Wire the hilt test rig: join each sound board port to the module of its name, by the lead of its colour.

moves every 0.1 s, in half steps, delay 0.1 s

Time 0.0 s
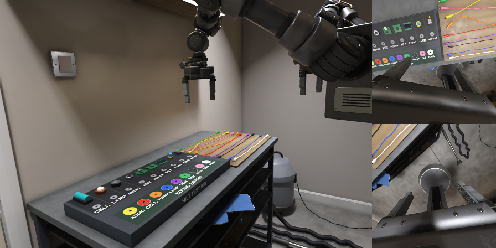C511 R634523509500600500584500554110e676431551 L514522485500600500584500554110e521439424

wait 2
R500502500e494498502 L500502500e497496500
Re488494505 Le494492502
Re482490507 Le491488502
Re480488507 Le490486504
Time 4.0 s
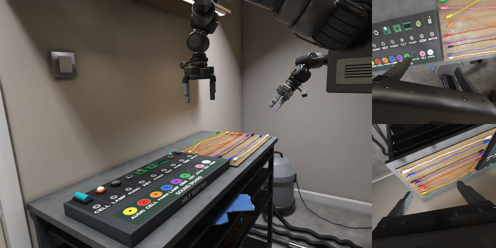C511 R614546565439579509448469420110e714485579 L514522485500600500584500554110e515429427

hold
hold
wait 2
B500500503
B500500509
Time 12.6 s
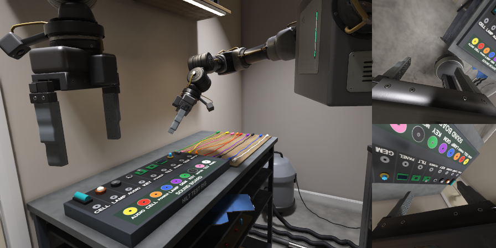C511 R485546459449579465516469406110e550485538 L466522333500600500525500597110e506429292

R525512526502484509500
R542520546505476515500
R558530561504470517500
R568536573504468520500
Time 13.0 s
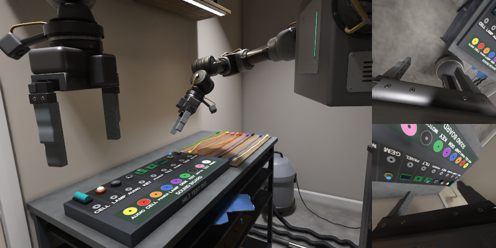C511 R491549465449576461529473408110e563489547 L466523333500600500525500597110e506429292

R574540579504468520500
R573538575504468520500
R566534567504468520500
R551526553503472519500
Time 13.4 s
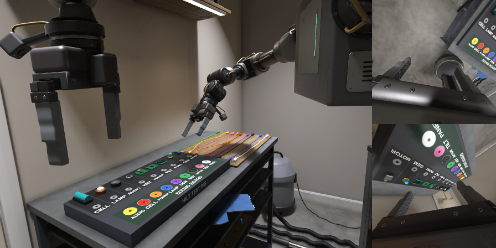C511 R505556480448571451552481417110e588492556 L466522333500600500525500597110e506429292

R537520540502478514500
R518510521502488509500
hold
R499500498500500500500
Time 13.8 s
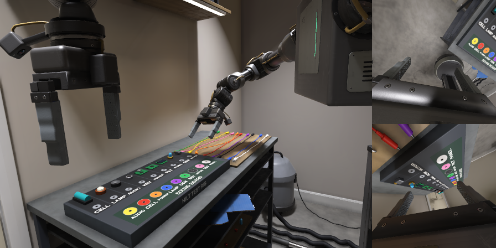C511 R512559488449567446564487424110e596491558 L466522333500600500525500597110e506429292

hold
hold
hold
R505508515500494503460
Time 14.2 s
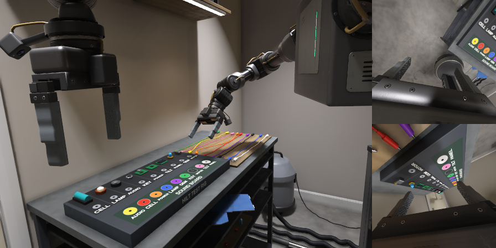C511 R512560487449567446563487424110e596491558 L466522333500600500525500597110e506429292

R506516529502488506500
R509528550504482510500
R511534565504478510500
R513542570503476513500
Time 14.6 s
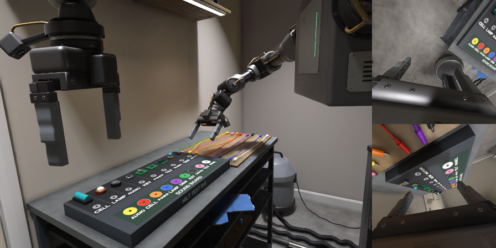C511 R513564496452565441572492431110e599491558 L466522333500600500525500597110e506429292

R512544566503476513500e500500500
R509544547504478510500
R503534531502484509500
R503522513501490504500
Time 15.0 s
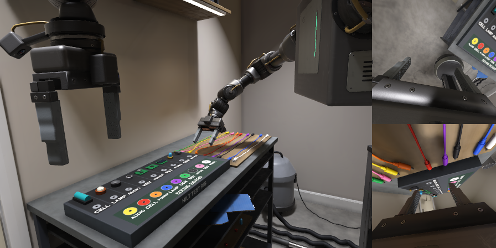C511 R515573506456563436582499443070e598492558 L466522333500600500525500597110e506429292

hold
hold
hold
hold
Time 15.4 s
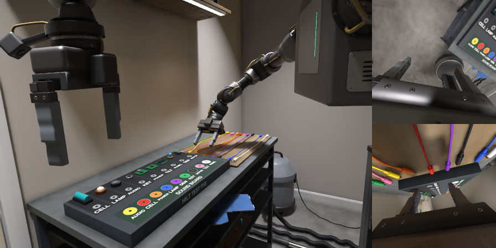C511 R515574507457562435583500445070e598492558 L466522333500600500525500597110e506429292

R503542500502502499460
R507580502500502500460
R508578501500502500460
R501542502500502500461
